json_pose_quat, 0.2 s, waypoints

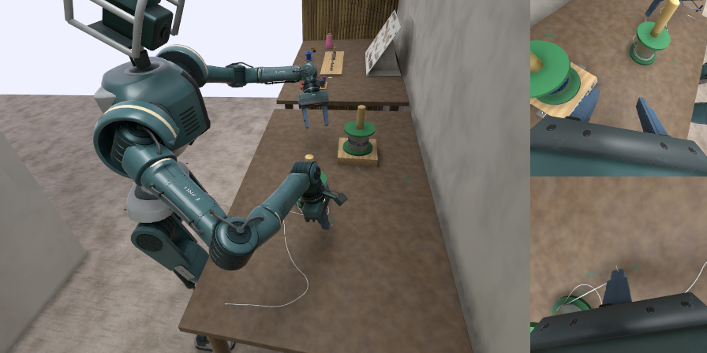R 487 -165 53, 27 -1 -96, -38 -92 -9, 0. L 511 274 150, 8 -67 -74, -99 -12 1, 65. Base. Camera 378 -815 765, -7 78 -62, 100 1 -9
{"right": {"position": [0.487, -0.165, 0.053], "rotation": [0.021, -0.970, 0.200, -0.134], "gripper": 0.000}, "left": {"position": [0.511, 0.274, 0.150], "rotation": [0.242, 0.700, -0.617, 0.267], "gripper": 0.065}, "base": [0.000, 0.000, 0.000]}

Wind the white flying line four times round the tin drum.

{"right": {"position": [0.407, -0.256, 0.051], "rotation": [-0.016, -0.969, 0.203, -0.137]}, "left": {"position": [0.510, 0.274, 0.151], "rotation": [0.243, 0.701, -0.616, 0.265]}}
